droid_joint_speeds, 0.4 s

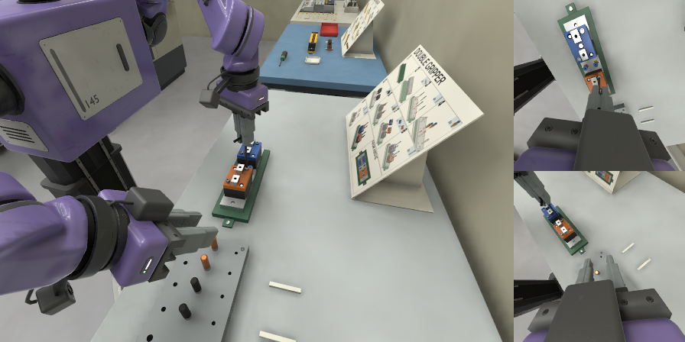R joints 151 95 32 126 -49 -67 -17, 449 -249 187, 33 63 -71, 88 -47 -1, 26. L joints 153 -11 34 102 4 -60 121, 437 5 169, 2 4 -100, 89 -46 0, 4. Torso joints 772. Base. Camera 580 -408 471, -20 71 -68, 96 27 0

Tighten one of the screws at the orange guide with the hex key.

[0.00, 0.00, -0.01, 0.00, 0.00, 0.01, -0.01, 0.72, -0.09, 0.07, 0.05, 0.00, -0.18, 0.01, 0.12, 1.00, 0.002, 0.000, 0.000, 0.000]
